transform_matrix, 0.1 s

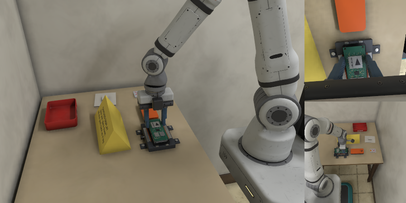R 385 -161 41, 0 -1 -100, -100 1 0, 46. Base. Camera 556 569 558, -19 -85 -50, -98 22 -1
matrix: -0.005 -1.000 -0.003 0.385 -1.000 0.005 -0.006 -0.161 0.006 0.003 -1.000 0.041; gripper: 0.046
base: 0.000 0.000 0.000

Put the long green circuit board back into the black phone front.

matrix: -0.005 -1.000 -0.003 0.385 -1.000 0.005 -0.005 -0.161 0.005 0.003 -1.000 0.037; gripper: 0.043
